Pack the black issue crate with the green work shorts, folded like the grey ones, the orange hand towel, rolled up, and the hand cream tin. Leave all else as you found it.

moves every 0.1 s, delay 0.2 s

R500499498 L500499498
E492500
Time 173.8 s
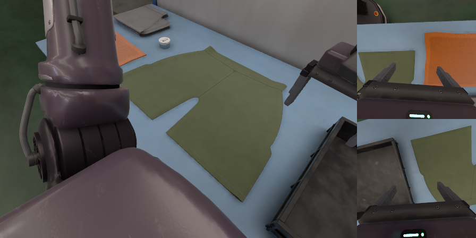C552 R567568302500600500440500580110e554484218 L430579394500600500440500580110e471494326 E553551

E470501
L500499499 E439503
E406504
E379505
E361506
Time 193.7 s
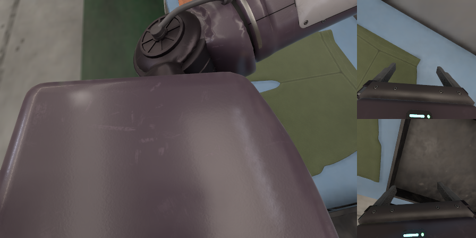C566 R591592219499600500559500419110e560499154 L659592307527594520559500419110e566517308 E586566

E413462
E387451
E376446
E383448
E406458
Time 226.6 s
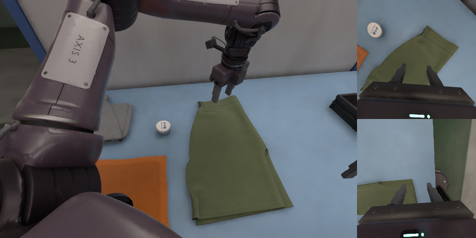C546 R591591286500600500504500400055e603506212 L535595366495600508579499562055e471514331 E540546

R504499505500516500500e496498508 L507494474498494498500e502495496
R504499506500517500500e499502508 L507494474498494498500e502495496
R503500507500517500500e500504510 L508495473498494498500e502496496
R503500507500517500503e500504510 L508496473498495498503e503495496
R502500507500517500500e499504510 L507496474498495499500e503496497
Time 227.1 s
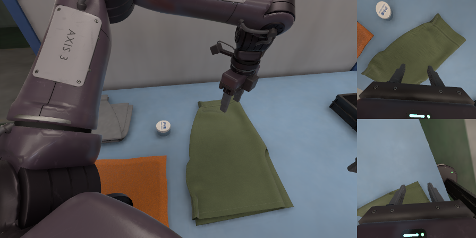C546 R594590290500600500472500404058e601506215 L540592353497600504571499570059e471510328 E540546

R502499508501517500500 L507496475498495499500e504499498
R501499508501515500500 L506497478498496499500e504500499
R500499506500513500504e496500510 L505498482499497499503e503497497
R499499505500510500500e495498509 L503498486499498499500e503497497
R499499503500507499500 L501498490499498499500
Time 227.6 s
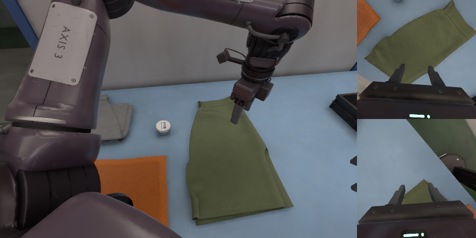C546 R595590294499600500444500417065e601507219 L544591340499600501565500576065e471508327 E540546

L500499495
L500500498
hold
hold
hold
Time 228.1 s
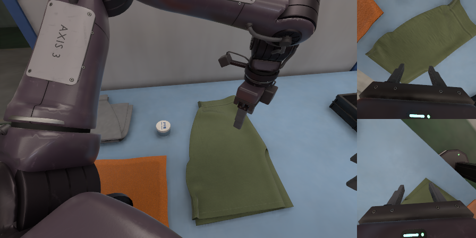C546 R596590296500600500437500423065e600507221 L545591337500600500563500578065e471507326 E540546

hold
R499499500
L499500500
hold
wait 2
E492500
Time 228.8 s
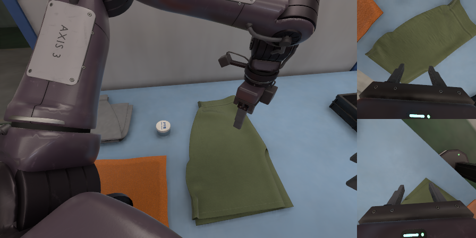C546 R595590296500600500437500422065e600507221 L545591337500600500563500578065e471507326 E540546

E469502
E436505
L499499499 E405507
E387508
E387508
E405507
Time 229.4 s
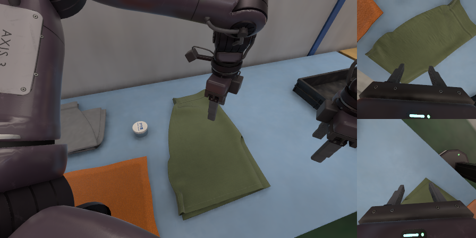C547 R578590316500600500456500410065e599506244 L520590344500600500544500590065e450507317 E527547

E438505
hold
hold
hold
hold
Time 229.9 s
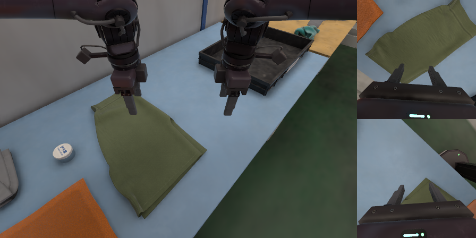C549 R532589342500600500500500400065e582506287 L467590342500600500500500600065e416506286 E501549

hold
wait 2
B501497504
B502492513
B504486525
B507479536
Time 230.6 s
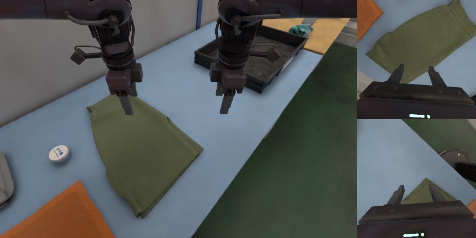C549 R531589342500600500502500400065e582506288 L465590341500600500499500600065e416506285 E500549

B509473545
B511468554
B513465561
B514462568
B515459572
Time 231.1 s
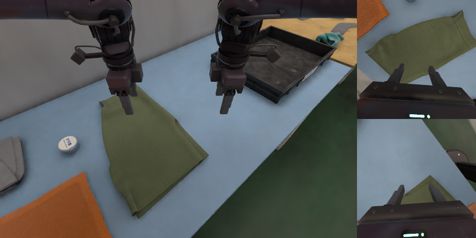C549 R531589342500600500502500400065e582506288 L465590341500600500499500600065e416506286 E500549

B516457576
B516456577
B516456576
B516457574
B515459572
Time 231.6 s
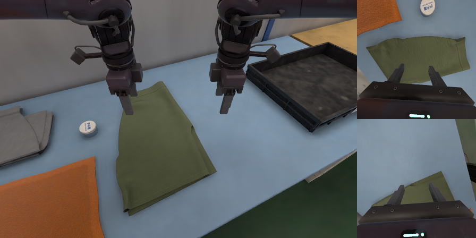C549 R530589342500600500502500400065e581506288 L465590341500600500499500600065e415506285 E500549

B514462567
B512466560
B511470552
R499499498 B508475544
B506480534
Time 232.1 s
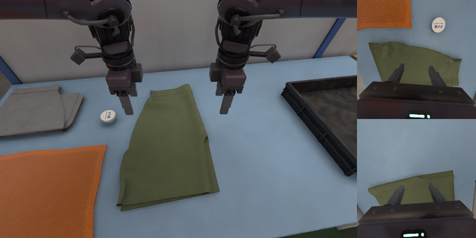C549 R530589342500600500502500400065e581506288 L465590341500600500499500600065e415506285 E500549

B504486523
B502493512
hold
hold
hold
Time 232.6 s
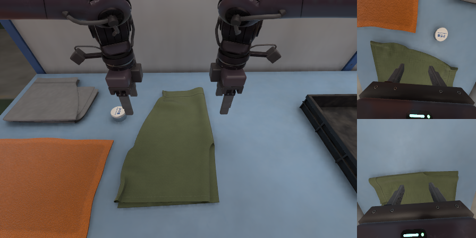C549 R530589342500600500502500400065e581506287 L465589341500600500499500600065e415506285 E500549

hold
hold
R500503499 L501503499
R498507499 L501507498
R496512498 L501512498
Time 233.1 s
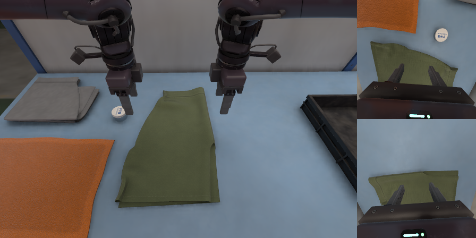C549 R530589342500600500502500400065e581506288 L465590341500600500499500600065e416506285 E500549

R496517498 L502516499
R495520499 L503520499
R495522499 L503522498
R495522498 L503522498500499500500
R495522498500499500500 L503522498
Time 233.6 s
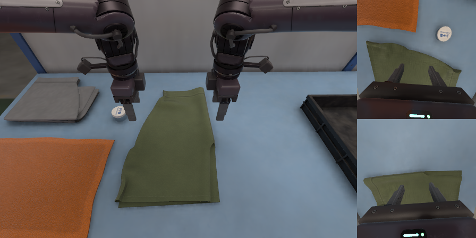C549 R528597342500600500502500400065e581509291 L466597341500600500499500600065e415510288 E500549

R495522499 L503522498
R494523499e494510509 L503522498e505509508
R494522499e493509508 L503522498
R495522498 L503522498
R495522498 L503521498
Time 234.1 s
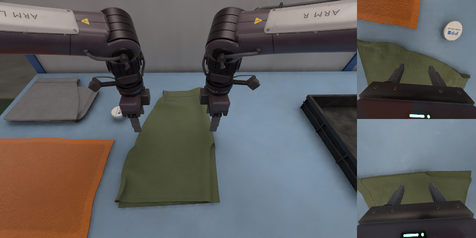C549 R525610342501600500502500400065e579515295 L468610341500600500498500600065e416515292 E500549

R494521499 L503521498
R495520499 L502520499500499500500
R496518499500499501500 L502518499
R497514499 L502514498
R498509498 L502509498
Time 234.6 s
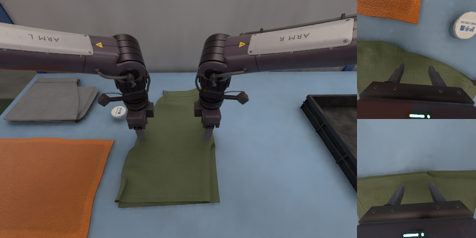C549 R522622342501600500502500400065e576521300 L469622340500600500497500600065e417521296 E500549

R499504498
L500500499
hold
hold
R500500500 L500500499
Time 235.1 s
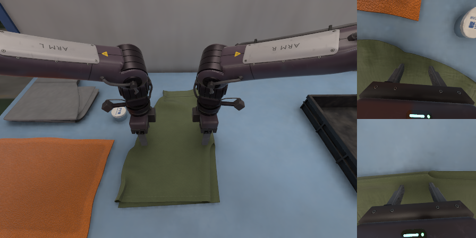C549 R521627341500600500503500400065e576524301 L470627340500600500497500600065e418524297 E500549

R500501499 L500501499
R500503499 L500502499
R500503499 L500503498
R500503499 L500503499
R500503499 L500501499
R500503499 L500500499
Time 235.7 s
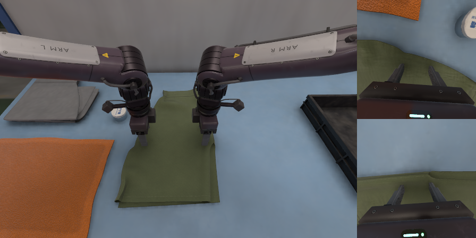C549 R521628341500600500503500400065e576525301 L470628340500600500497500600065e418524298 E500549

R500503499 L500501499
R501503499 L500503499
R501504499 L500503499
R500504499 L500503499
R500504498 L501503499
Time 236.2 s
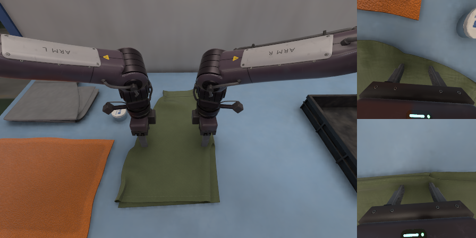C549 R521630342500600500503500400065e575526302 L470629340500600500497500600065e418525298 E500549

L501504499
L500504500
R500503499 L500504499
L500504499
hold
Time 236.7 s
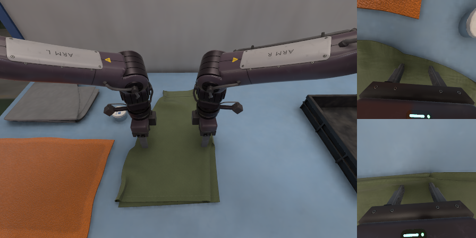C549 R521631342500600500503500400065e575527303 L470631340500600500497500600065e418526299 E500549

L500503499
R500503498500500500494 L500503499500500500495
hold
hold
hold
R501503499
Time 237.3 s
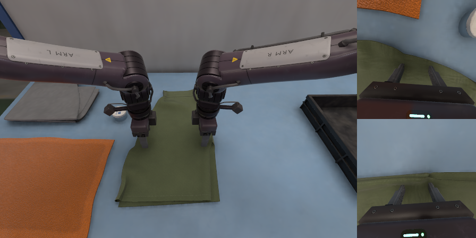C549 R521631342500600500503500400059e575527303 L470631341500600500497500600065e418526299 E500549

hold
R501503499500500500495 L499503499500500500495
hold
hold
L500504499
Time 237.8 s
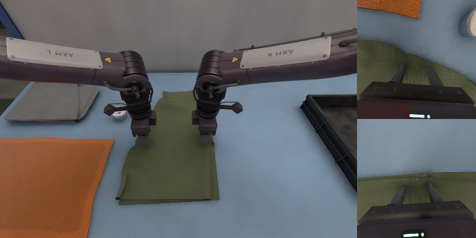C549 R521631342500600500503500400055e575527303 L470631341500600500497500600055e418526299 E500549

R501503498500500499495 L500504499500500500494
L499503499
hold
R500504498
R500504498499500500495 L499503499500500501495
hold
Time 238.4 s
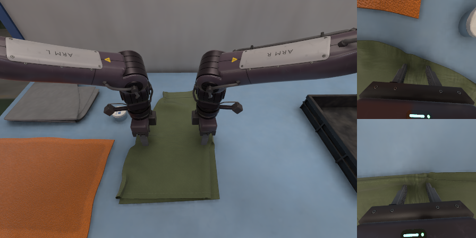C549 R521631342500600500503500400050e575527303 L470631341501600500497500600050e418526299 E500549

R501503499500500500500
L499504499
R501503499500500500494 L499504499500500500495
hold
R501504498
hold
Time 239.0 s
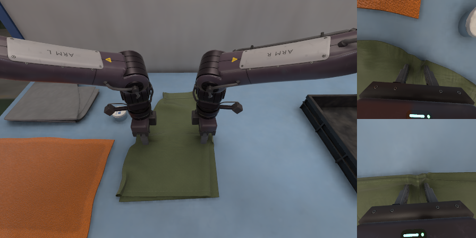C549 R521631342500600500503500400039e575527303 L470631341500600500497500600040e418526299 E500549

R501504498500500500495 L499504499500500500494
hold
hold
hold
R501504499499500499495 L499504498500500500495
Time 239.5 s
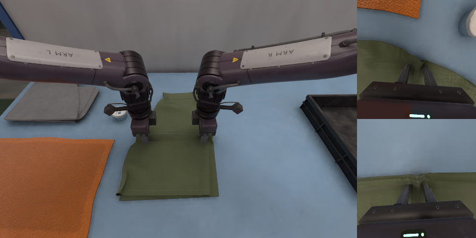C549 R521631342500600501503501400035e575527303 L470631341500600500497500600035e418526299 E500549

hold
hold
R501503498500500500500
R501503499500500500494 L499504499499500501495
hold
